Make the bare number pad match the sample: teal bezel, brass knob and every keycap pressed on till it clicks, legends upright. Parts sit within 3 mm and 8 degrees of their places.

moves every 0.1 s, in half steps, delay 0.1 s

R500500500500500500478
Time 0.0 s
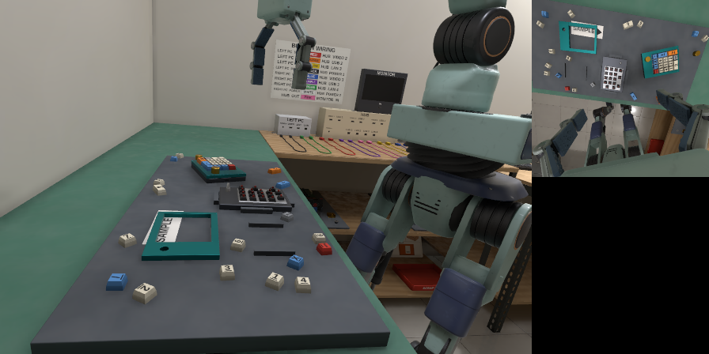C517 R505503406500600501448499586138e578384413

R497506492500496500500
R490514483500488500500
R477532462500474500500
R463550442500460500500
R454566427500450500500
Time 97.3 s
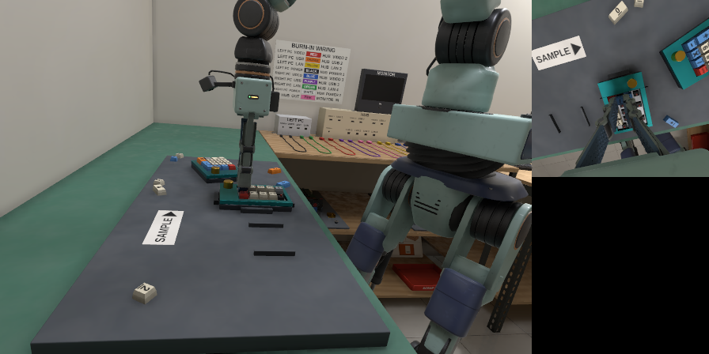C517 R494547393500600500486500599014e551409383

R501506498500500500507
hold
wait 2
R500498500
R500496500
R500496500
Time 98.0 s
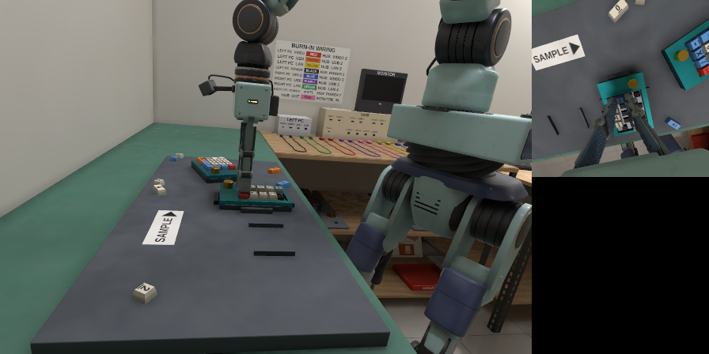C517 R494548393500600500486500599021e550410383

hold
hold
R500500500500500500479
hold
hold
hold
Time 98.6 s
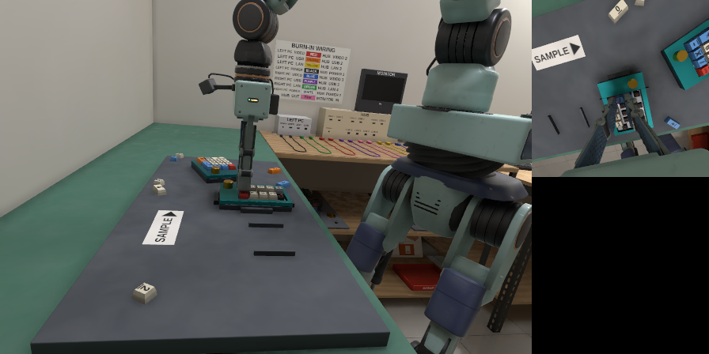C517 R494548393500600500486500599015e550409383

hold
hold
hold
R500504500
R500510500
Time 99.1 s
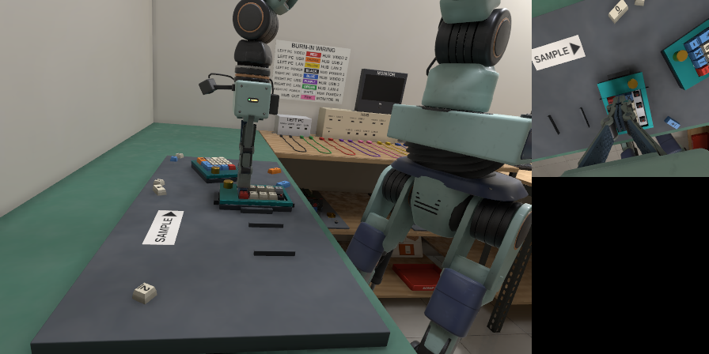C517 R494548393500600500486500599000e550409383

R500516500
R499518502
hold
hold
hold
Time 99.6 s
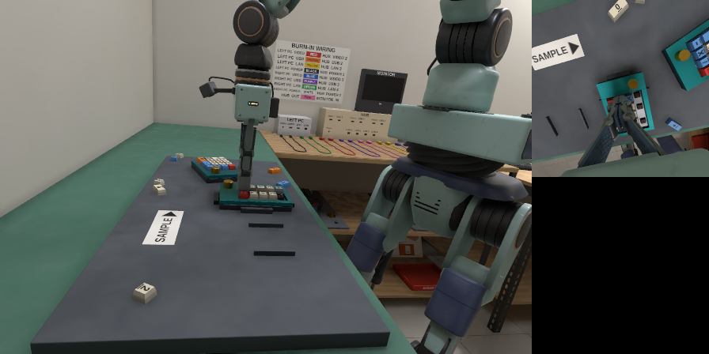C517 R494549393500600499486501599000e549410383

R499496502
R498480504500498500520
R488474519500492500500
R476480538500484500500
R458492560500476500500
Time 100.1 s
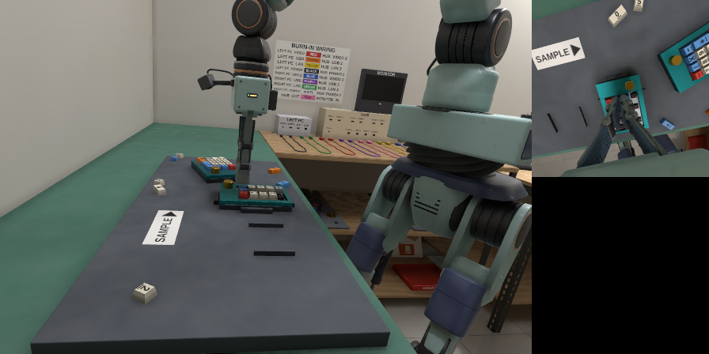C517 R492545396500600500482500598009e550408385

R445498581500468500500e459516546
R439500591500464500500
R435500594500460500500
R436500593499462502500
R437500595501462503500
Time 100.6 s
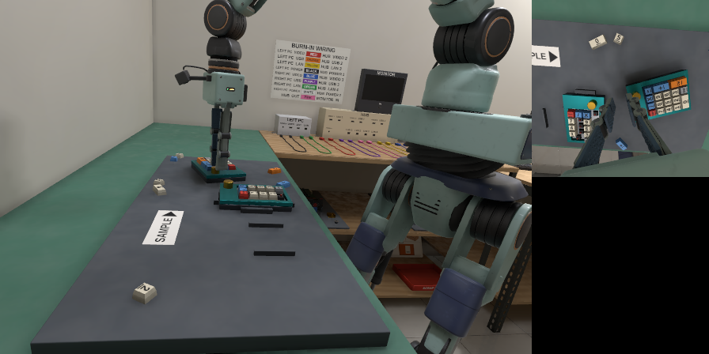C517 R477545418501600500452501588026e539413398

R434500596501460503500
R435500594499462502500
R437500595500462500500e464546565
R435500594501462503500e467552560
R436502593501462503500
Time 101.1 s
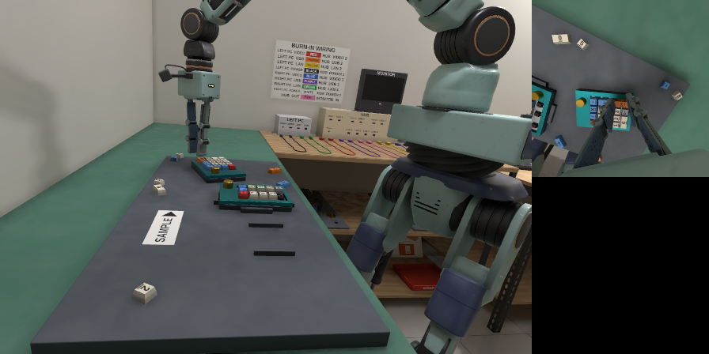C517 R459545445501600499423501564026e528424417

R438504593501462503500
R439512590501464503500
R443518580501468503500
R456520560499476502500
R471518540499484502500
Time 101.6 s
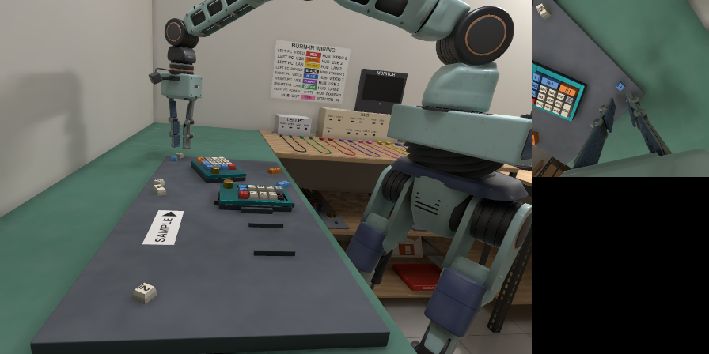C517 R443548468501600500407501536026e520444436

R486508518501492503500
hold
hold
hold
R503508503
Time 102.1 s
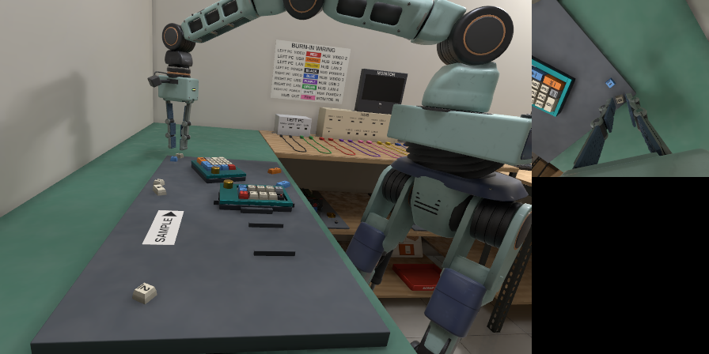C517 R441549472500600500405500531026e519453441

R508512508
R507516505500502500500
R502516501
R500516500
R499510502500500500474
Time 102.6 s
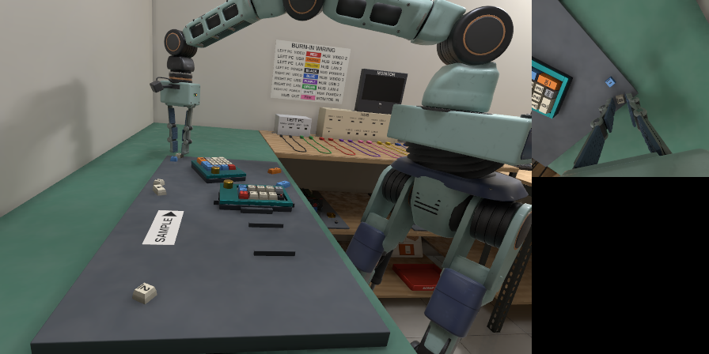C517 R442553473500600500405500532026e519453441

R500506500
hold
R500500500
hold
hold
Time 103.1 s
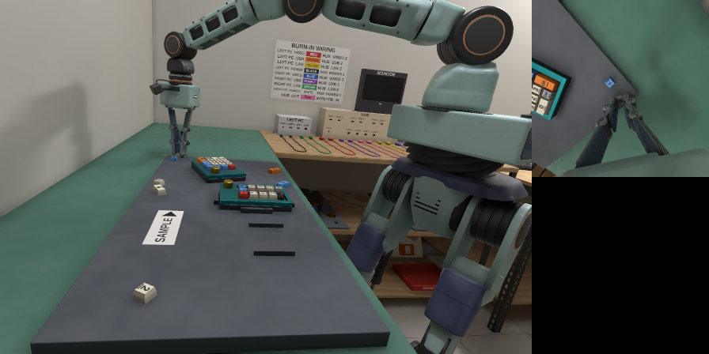C517 R442554473500600500405500532013e519454441

R500498500
R500486500
R503470497
R515454480500496500500
R527448461500494500500
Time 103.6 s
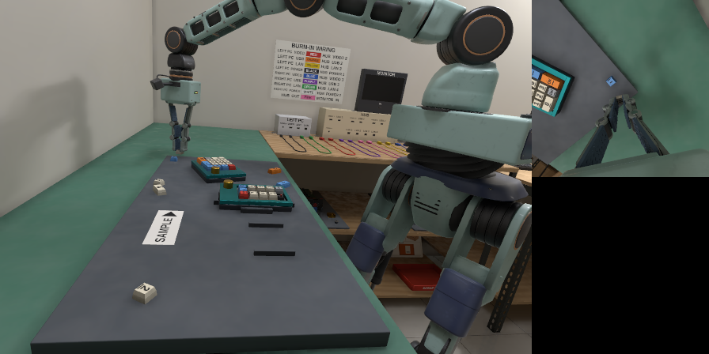C517 R443550472500600500405500531013e519451441

R544462436500490500500
R560484417501486498500e526408437
R568498409501484498500e529420434
R569500405501484498500
R569500405499484497500
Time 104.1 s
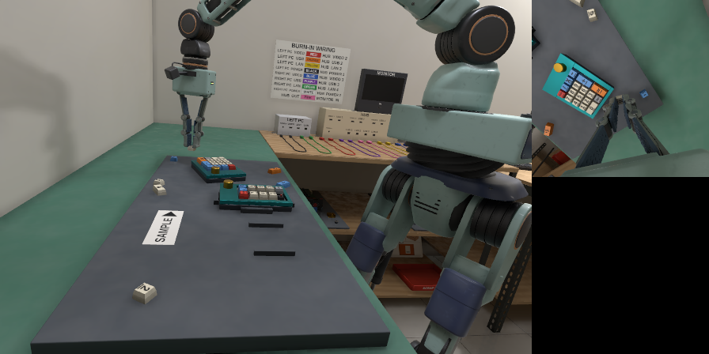C517 R457543452499600500402499520013e526427427

R570500403499484497500
R570500403499484497500
R567500404499484497500
R569502405499484497500
R569502405501486498500e538466451
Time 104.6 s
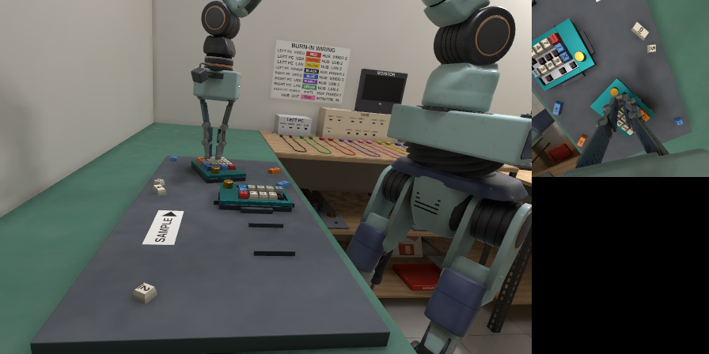C517 R475543426499600500400499505013e536412414

R567500406501486498500e538470451
R567500406499484497500e536474454
R565502410498484499500
R560504417500486500500
R545504438501490498500
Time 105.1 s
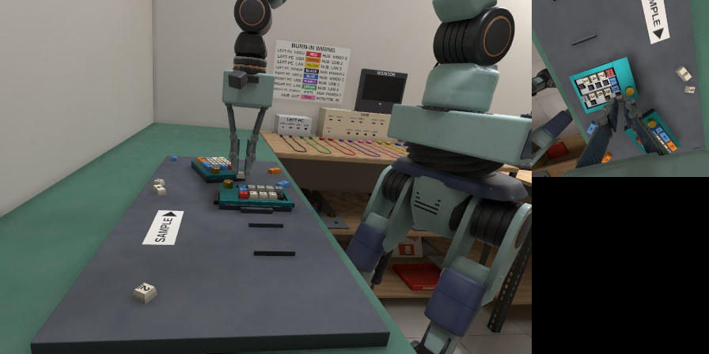C517 R493543401499600500400499490013e547403402

R526504463499494497500
R513504484
hold
hold
hold
R498510499
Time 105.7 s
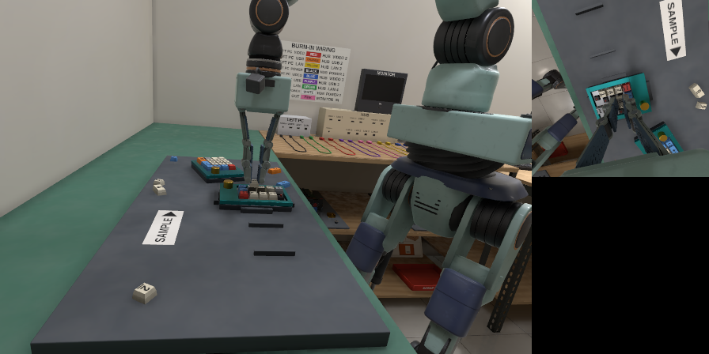C517 R499544394500600500401500486013e550402398

R498520499500498500500
R499520502
R499514502501500503510
R500508500501500503507
R501502498500500500500
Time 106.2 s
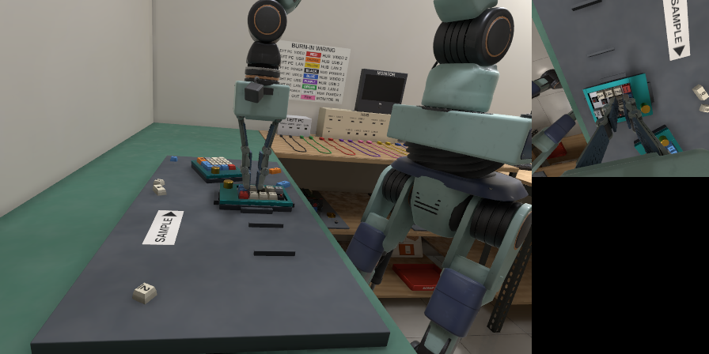C517 R498548394500600500401500486013e548404398

R500500500
hold
R500498500
R500494500
hold
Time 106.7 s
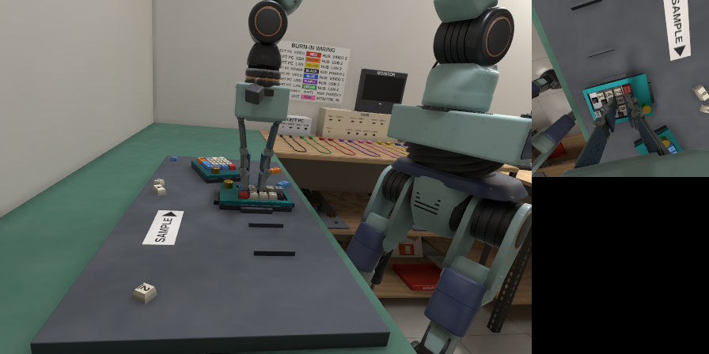C517 R498548394500600500401500486020e548404398

hold
hold
R498500499500500500481
hold
hold
hold
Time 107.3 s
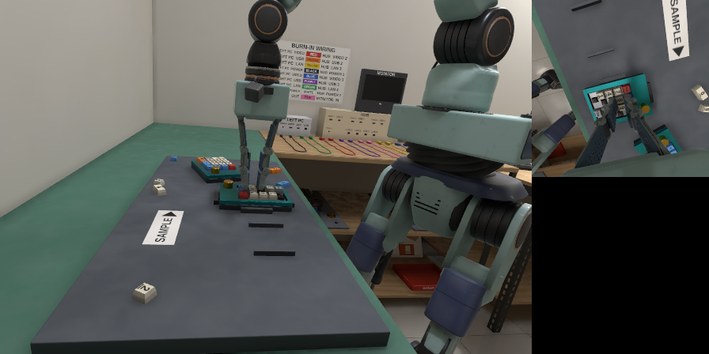C517 R498548394500600500401500486013e548404398

hold
hold
hold
R500506500
R500510500
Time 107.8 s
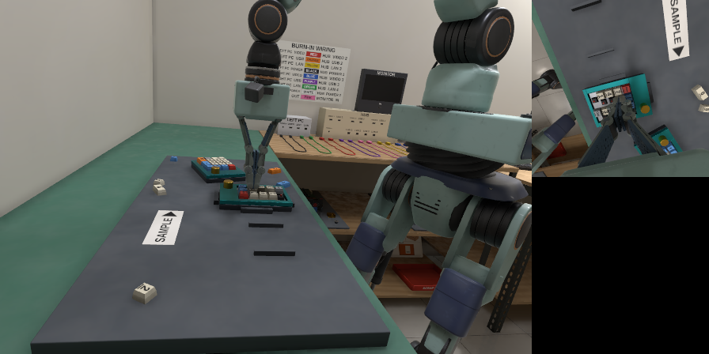C517 R498548394500600500401500486000e548404398

R500514500
R500516500
R500516500
hold
hold
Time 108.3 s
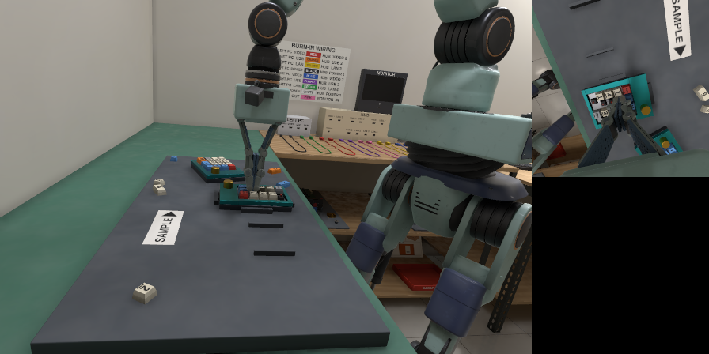C517 R498549394500600500401500486000e547405398

R497496501
R488478504500502500520
R461474510500508500500
R434482518500514500500
R405494526500520500500
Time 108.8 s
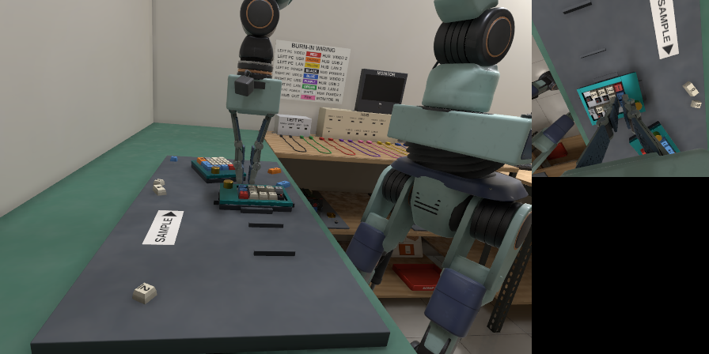C517 R493545395500600500401500490017e547404398

R388498532500524500500
R380500533500524500500e442564504
R378504534500524500500e443572507
R383512532499524502500e443580513
R392520531499522502500
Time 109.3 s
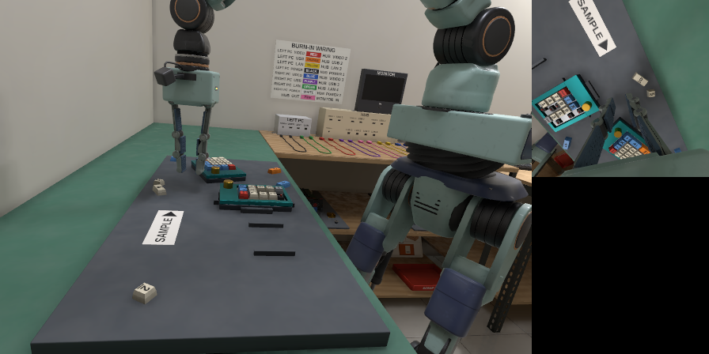C517 R462545404501600500401501512026e534419400

R420520521499516502500
R450518512498510504500
R476510505500504504500
hold
hold
